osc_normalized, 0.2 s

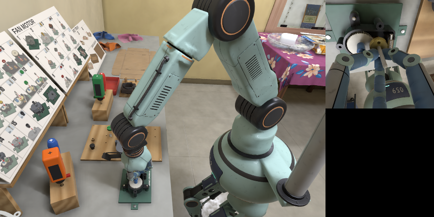R 372 91 66, -10 -21 -97, -49 -84 24, 1, tips 0 -10 146, 8 4 146, -5 3 145. Base. Camera 357 527 671, -9 -80 -60, -100 5 8

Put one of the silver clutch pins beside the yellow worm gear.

[0.000, 0.000, 0.000, 0.000, 0.000, 0.000, 1.00, 0.000, 0.000, 0.000, 0.000, 0.000, 0.000, 0.000, 0.000, 0.000, 0.000, 0.000, 0.000]
